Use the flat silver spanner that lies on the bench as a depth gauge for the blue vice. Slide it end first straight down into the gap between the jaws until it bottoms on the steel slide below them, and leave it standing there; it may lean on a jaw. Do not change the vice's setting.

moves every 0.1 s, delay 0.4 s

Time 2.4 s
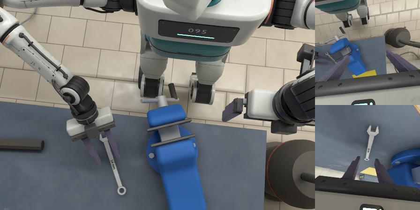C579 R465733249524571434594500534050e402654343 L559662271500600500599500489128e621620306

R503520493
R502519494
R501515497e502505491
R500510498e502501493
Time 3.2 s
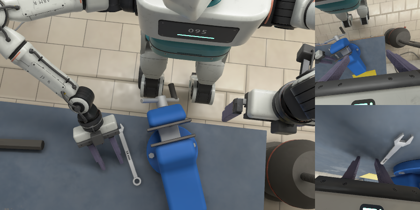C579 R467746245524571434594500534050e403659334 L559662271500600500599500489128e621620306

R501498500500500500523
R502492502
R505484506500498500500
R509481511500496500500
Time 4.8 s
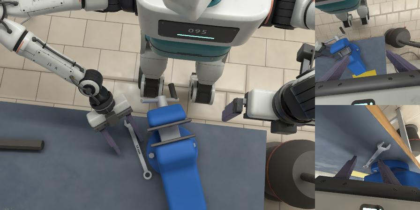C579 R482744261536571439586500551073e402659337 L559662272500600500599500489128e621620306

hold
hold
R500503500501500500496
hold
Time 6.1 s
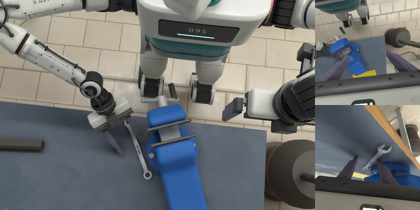C579 R482746260536571439586500551065e403659335 L559662272500600500599500489128e621620306

R500503499501500500496
hold
R500503500500500500496
hold
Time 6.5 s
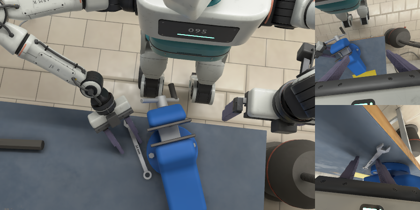C579 R482746260536570439586500551057e402659335 L559662272500600500599500489128e621620306

R500503500501500500496
hold
R500503499501500500496
hold
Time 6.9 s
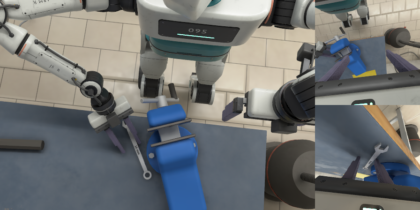C579 R482746260536570439586500551049e402659335 L559662272500600500599500489128e621620306

R500503500500500500496
hold
R500503500501500500496
hold
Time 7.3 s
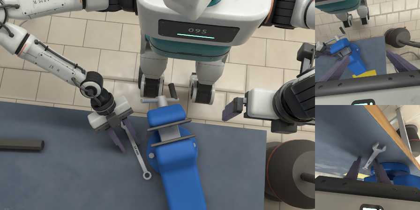C579 R482746260536571439586500551042e403659334 L559662272500600500599500489128e621620306

R500503499501501501496
hold
R500503499500500500496
hold
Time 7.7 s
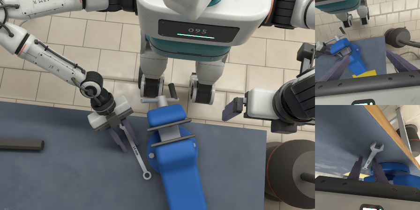C579 R482746260536570439586500551034e402659335 L559662272500600500599500489128e621620306

R499503499500500500496
hold
R498503499500500500496
hold
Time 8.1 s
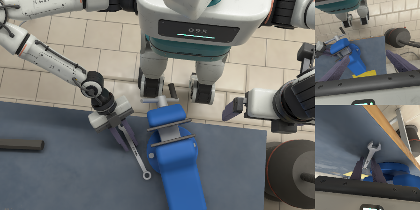C579 R482746261536571439586500551026e403659334 L559662272500600500599500489128e621620306

R499503499501501501496
hold
R499503499500500500496
R499503499500500500500
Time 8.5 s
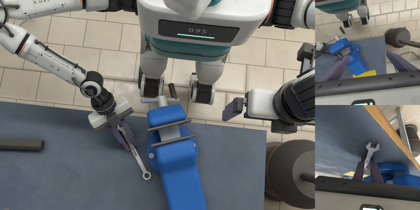C579 R482746261537570439586500552018e402659335 L559662272500600500599500489128e621620306

R499503499501500500496
hold
hold
R496493499500501500490
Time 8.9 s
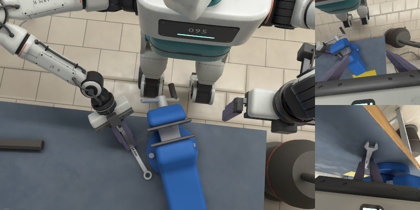C579 R482746261537570439586500551015e403659334 L559662272500600500599500489128e621620306

R493482498500500501500
R490466497499496504500e502473520
R488458497497492507500e504467526
R488462496495488510500e514457520
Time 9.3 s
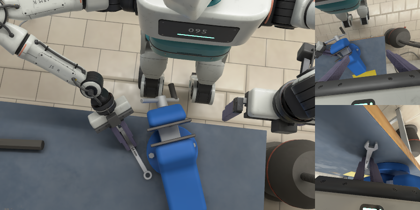C579 R482746261536571439586500551014e403659334 L559662272500600500599500489128e621620306

R488471494494484514500e527446511
R487476494494483515500e538442506
R489479494494486513500e535455505
R492482494495490510500e509487508
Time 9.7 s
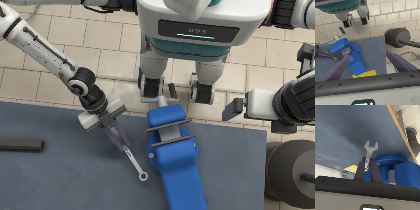C579 R477731259536571440581508558014e404648342 L559662272500600500599500489128e621620306

R494485495496491509500e484515512
R495486496496490508500
R495486497496490508500
R495483496495489509500
